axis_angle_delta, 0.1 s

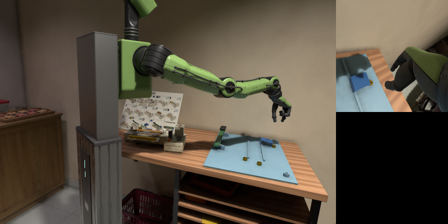R 755 -365 995, -1 0 -100, 92 -39 -1, 19, tips 15 23 124, 15 70 125, 7 44 74, -10 40 66. Base. Camera -402 -867 1235, 60 77 -20, 79 -61 4

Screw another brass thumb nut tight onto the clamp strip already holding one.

position: 0.0 0.0 -2.3; gripper: 1.9; thumb: 0.0 0.0 0.0; index: 0.0 0.0 0.0; middle: 0.0 0.0 0.0; ring: 0.0 0.0 -0.1
base: 0.0 0.0 0.0
